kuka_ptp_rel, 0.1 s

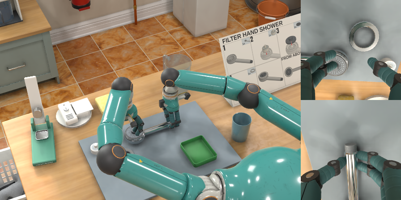R joints 134 3 -74 37 98 -97 -122, 515 189 35, 0 0 -100, -99 -11 0, 17, tips 0 -16 145, 12 18 146, -12 18 146. L joints 8 125 30 99 -57 90 123, 446 385 106, 1 -2 -100, -11 99 -2, 57, tips 0 40 145, 12 -35 147, -12 -34 147. Torso joints 367. Base. Camera -691 636 1351, 70 -21 -68, -31 -95 -2

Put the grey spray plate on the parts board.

R: PTP_REL {A1 -0.11, A2 -0.12, A3 -0.04, A4 -0.14, A5 -0.02, A6 0.06, A7 -0.07}
R: GRIP(2.3)
L: PTP_REL {A1 -3.59, A2 3.42, A3 1.09, A4 -2.53, A5 2.38, A6 -2.25, A7 3.55}
L: GRIP(40.0)
L: SET_thumb({thumb_x 0.0, thumb_y -3.3, thumb_z 0.0})
L: SET_index({index_x 0.0, index_y -3.1, index_z 0.0})
L: SET_middle({middle_x 0.0, middle_y -3.4, middle_z 0.0})
